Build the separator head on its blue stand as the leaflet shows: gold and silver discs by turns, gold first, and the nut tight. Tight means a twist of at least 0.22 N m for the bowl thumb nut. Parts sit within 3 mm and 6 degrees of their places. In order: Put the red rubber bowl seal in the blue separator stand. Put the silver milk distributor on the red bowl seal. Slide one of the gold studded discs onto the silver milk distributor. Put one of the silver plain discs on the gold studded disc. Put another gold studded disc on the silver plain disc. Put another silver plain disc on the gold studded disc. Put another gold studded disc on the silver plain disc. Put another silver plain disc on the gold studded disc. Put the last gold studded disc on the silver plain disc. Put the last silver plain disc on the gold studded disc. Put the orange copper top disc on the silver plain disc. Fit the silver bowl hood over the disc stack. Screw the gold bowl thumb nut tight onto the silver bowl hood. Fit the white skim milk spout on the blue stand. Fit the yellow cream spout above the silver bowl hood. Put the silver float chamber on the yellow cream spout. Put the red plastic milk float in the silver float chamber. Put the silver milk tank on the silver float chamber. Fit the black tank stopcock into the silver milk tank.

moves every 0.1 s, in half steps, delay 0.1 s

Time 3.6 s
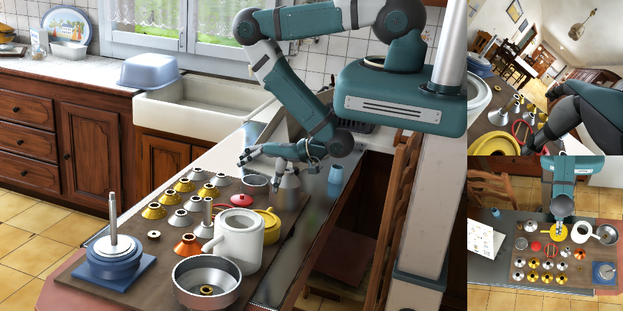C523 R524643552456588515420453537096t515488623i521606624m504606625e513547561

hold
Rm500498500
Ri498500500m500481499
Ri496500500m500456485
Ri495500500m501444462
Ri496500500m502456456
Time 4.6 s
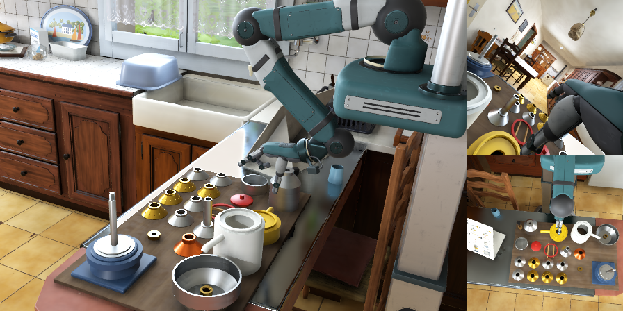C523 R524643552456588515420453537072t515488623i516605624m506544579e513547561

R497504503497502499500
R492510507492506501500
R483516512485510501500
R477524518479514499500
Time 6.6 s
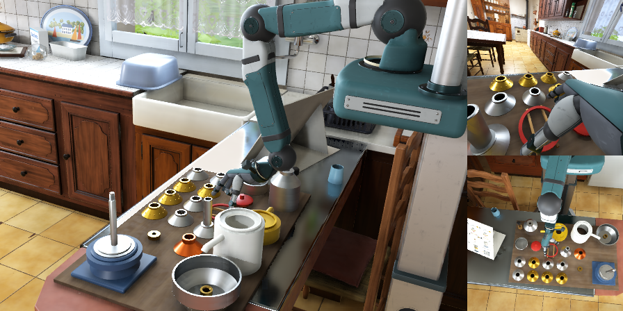C523 R501675572453586478458500591072t515488623i516605624m506544574e519546572

R503502501
hold
hold
R501508502
R501522504
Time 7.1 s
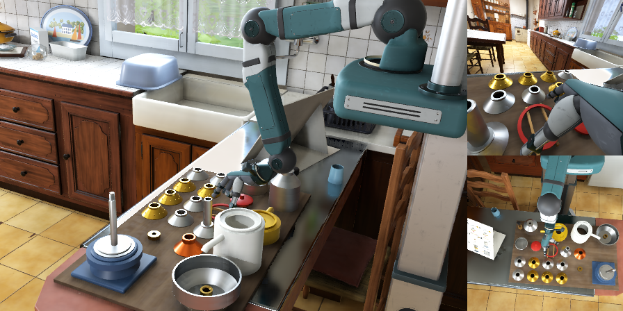C523 R501676573453586478458500591072t515488623i516605624m506544574e519548572

R501530504
R501532502
R500522500
hold
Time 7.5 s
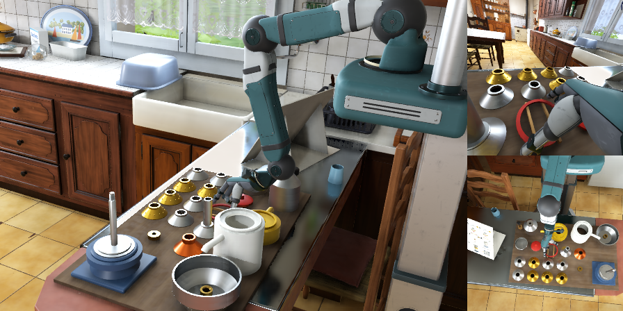C523 R501682573454586478458500591072t515488623i516605624m506544574e520553572

hold
Rt500501501i500498501
Rt500512501i500483501
Rt500513501i500484501
Rt500513501i500487500
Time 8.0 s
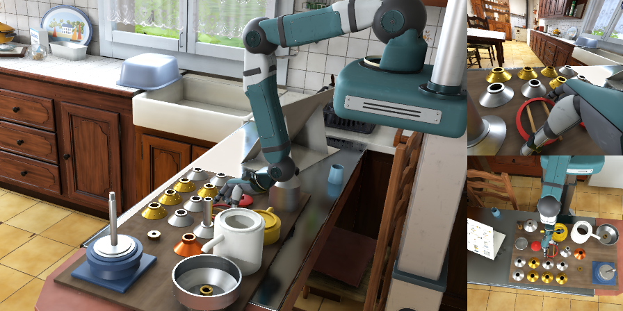C523 R501682573453586478458500591068t515489623i516601625m506544574e520554572

Rt500504502i500499502m500500499
Rt500506502i500494503m500500497
hold
Rt500508502i500490501m500500497
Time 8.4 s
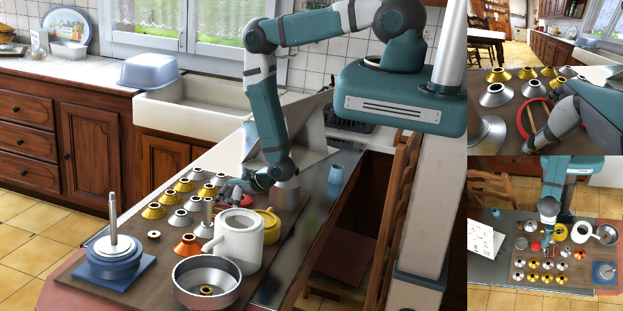C523 R501682573453586478458500591065t515491624i515599626m506544573e520554572

R500502500m500500497
Ri500492501m500500497
Rm500500497
hold
Rm500500497
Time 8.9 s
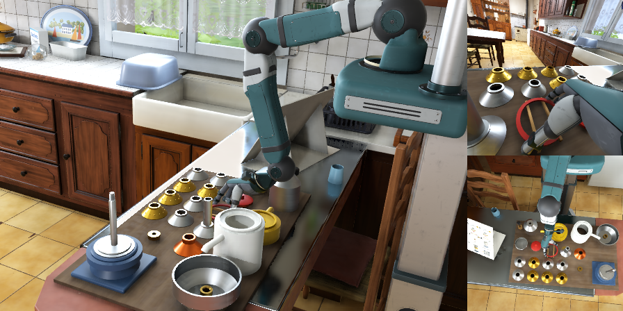C523 R501682573454586478458500591064t515491624i515598625m506544568e520554572

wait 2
R499490503m500500498
R497478503
R487454504
R478432503500498500500
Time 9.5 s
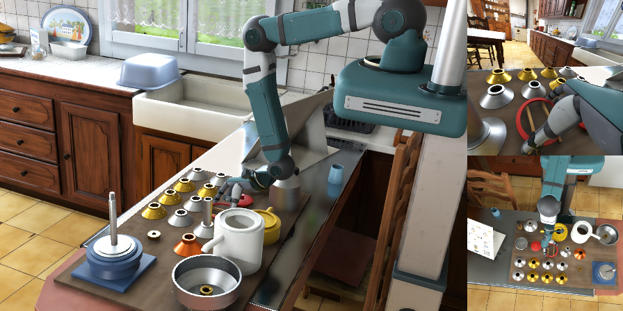C523 R501680573454586478458500591064t515492624i515598625m506544565e520552572

R463412495500494500500
R453406484500490500500
R443406468500486500500
R439412457500482500500
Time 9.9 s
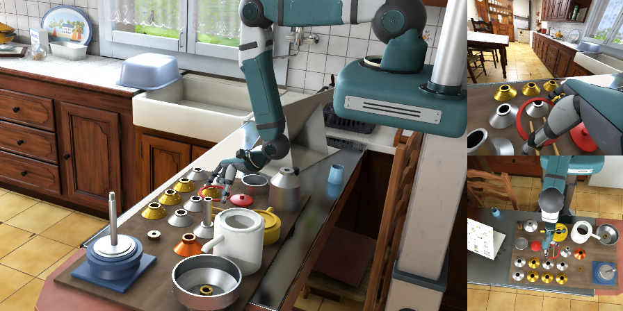C523 R494664572454586477454500589064t515492624i515598625m506544564e516535570

R435422443500480500500
R434432433498478501500
R431442424498476501500
R431448418500476500500
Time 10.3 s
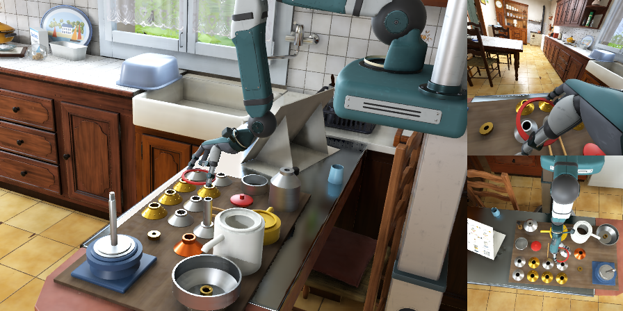C523 R482648562458586471443500582064t515492624i515598625m506544564e513517559

R429456414500476500500
R431460411498476501500
R432464409498478501500
R431464407500478500500
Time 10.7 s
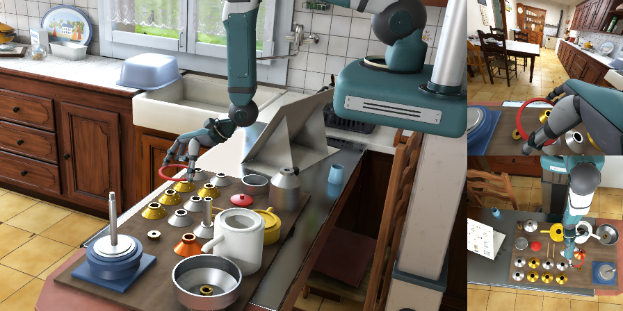C523 R466637543464586463429500570064t515492624i515598625m506544564e512505542

R434466408500478500500
R434466408500480500500
R432468409500480500500
R431472407500482500500
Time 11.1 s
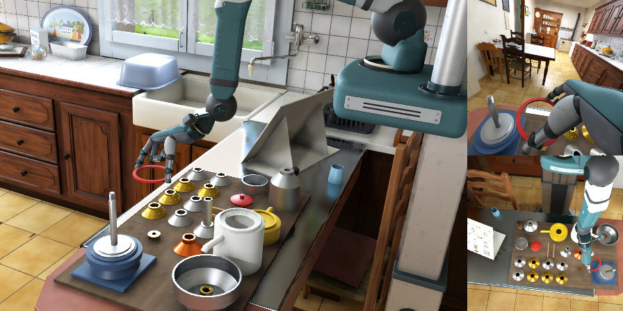C523 R455631527469586459420500560064t515492624i515598625m506544564e512501533

R434478408498482501500
R438486413498484501500
R453508433500488500500
R469532456501492502500
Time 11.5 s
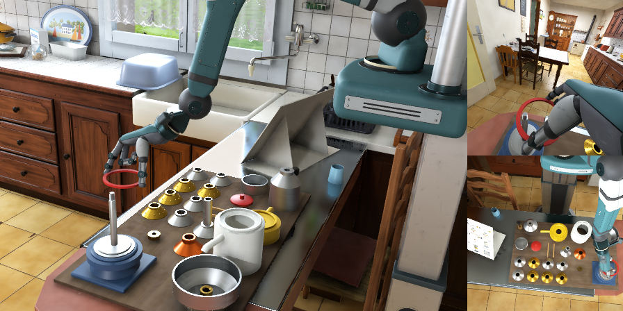C523 R441627509475586455413501550064t515492624i515598625m506544564e512501523

R485560480
R496578493
R500586500t499507501i501491501
R500586500
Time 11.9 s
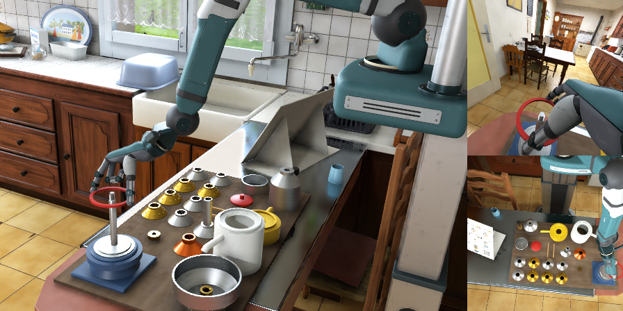C523 R437637503476586455411500546064t515492624i515598625m506544564e509513520

R503586501
R503584503
R501570504i499493501
R501552502
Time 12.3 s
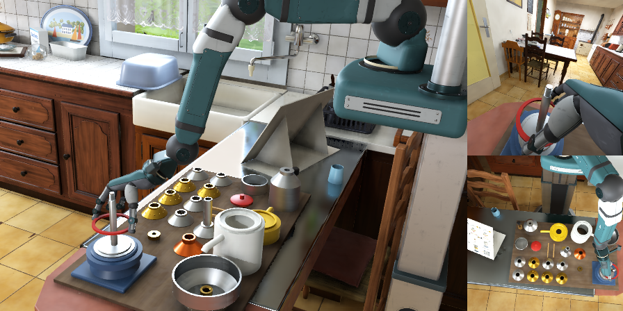C523 R437655502476586454411500546064t514491624i516596625m506544564e507529519

R501528502
R501510502500500500500
hold
R501500502
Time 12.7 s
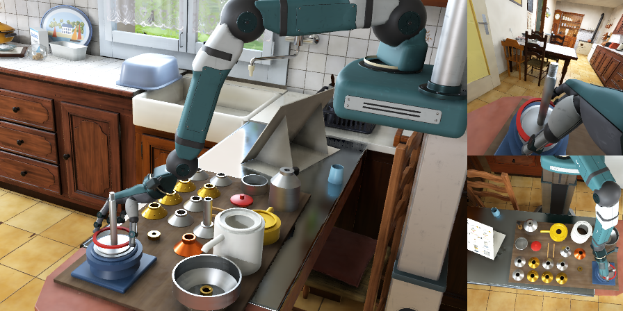C523 R437662502476586454411500546064t514491624i515597625m506544564e507536519

hold
hold
R501512502
R499524503
R501530502
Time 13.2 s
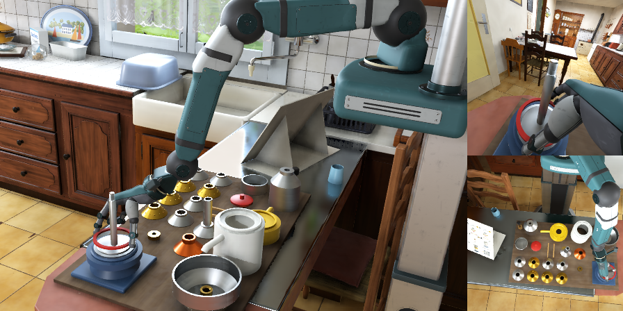C523 R437664503476586455411500546064t514491624i515597625m506544564e507537519

R501524502t501508502
R501512502
hold
hold
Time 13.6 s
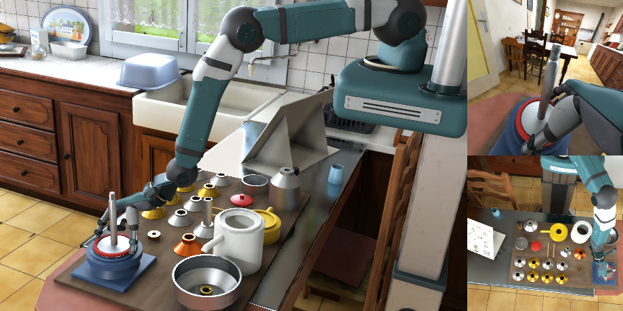C523 R437668503476586455411500547064t515491624i515597625m506544564e507542520

hold
Rt500504501i500496501
Rt499500500i500499500
Rt500498500i500502500
Rt500496499i500504500
Rt500496499i500509498m500500502
Rt500498499m500499506
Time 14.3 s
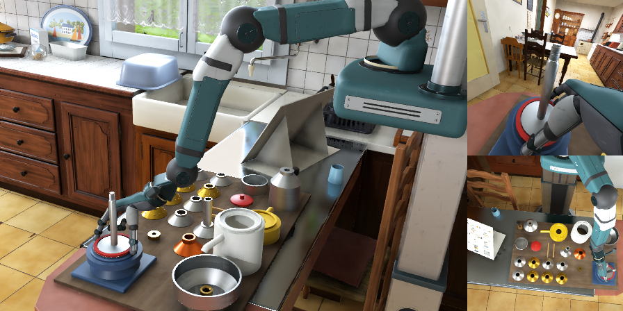C523 R437668503476586455411500547069t515488623i515600625m506544564e507542520

R500500500t501500500i500503499m500500506
Rt500501500m500500506
Rm500500505
hold
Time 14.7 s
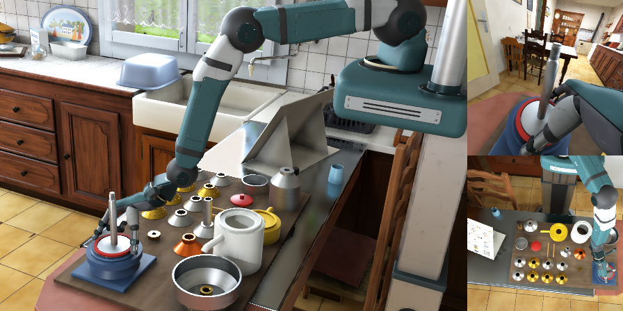C523 R437668503476586455411500547072t516487623i515605624m506544571e507542520

hold
hold
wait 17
R500482500t500507502i500497501
R500460500t500518502i500489502
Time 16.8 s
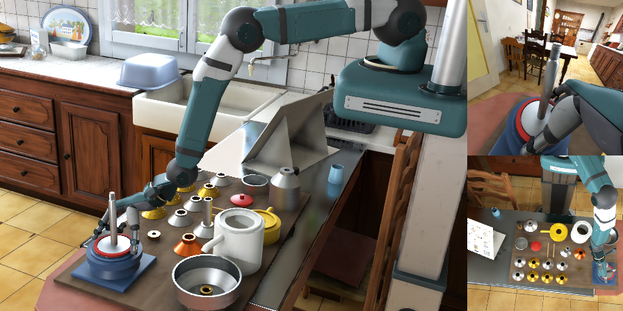C523 R437668503476586455411500547072t515487623i515606624m506543574e507542520

R498432501i500489502
R500412500t500513500i500486500
R500396500t500511500i500490500
R500392500t500506500i500490500
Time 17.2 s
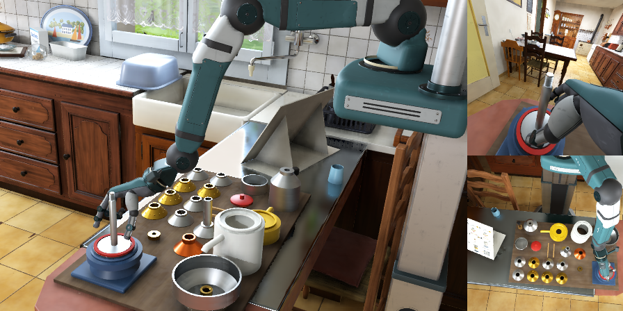C523 R437656503476586455412500547049t515505625i515593626m506543574e507530520

R500392500t500508500i500490500
R504398501499500498500t500504500i500498500
R520418515499502498500t500508500i500497500m500500497
R540446531500506500500t500499500i500499500m500501500
